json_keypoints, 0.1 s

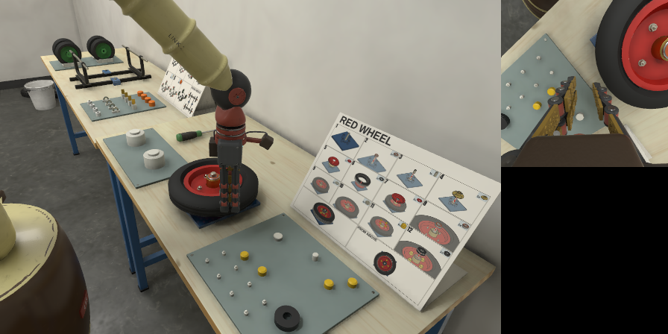R 556 101 105, -1 1 -100, 20 98 1, 28. Base. Camera 461 -579 612, 18 84 -52, 98 -19 3
{"arm": {"points": [557.0, 99.3, 225.0, 551.2, 76.9, 104.8, 561.1, 124.2, 105.2]}, "base": [0.0, 0.0, 0.000]}

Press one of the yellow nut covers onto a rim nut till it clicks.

{"arm": {"points": [567.2, 50.1, 206.0, 562.0, 26.5, 86.0, 571.8, 73.8, 86.0]}, "base": [0.2, 0.0, 0.000]}
